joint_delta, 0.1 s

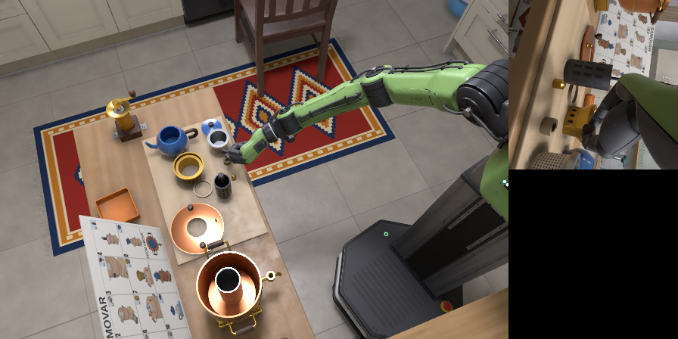R joints -11 45 55 20 -20, 426 -602 84, 54 -68 -50, 80 60 6, 1, tips 15 35 124, 16 57 124, 7 45 62, -10 43 56. Torso joints 839. Camera 703 -12 1249, -24 -38 -89, -83 55 -1

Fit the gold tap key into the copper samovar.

R498504511485507499t502515495i502488495m500500500r500500500
